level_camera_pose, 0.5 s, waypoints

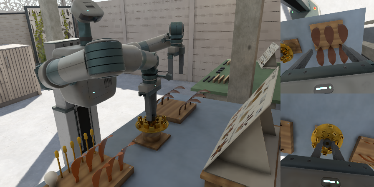R 28 437 878, 0 100 -1, -52 -1 -86, 35. L 191 331 1190, 0 100 0, 55 0 83, 128. Base. Camera 578, -2 34 94, 100 5 0
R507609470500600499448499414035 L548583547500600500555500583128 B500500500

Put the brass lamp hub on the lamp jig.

R506617476500600500449500414025
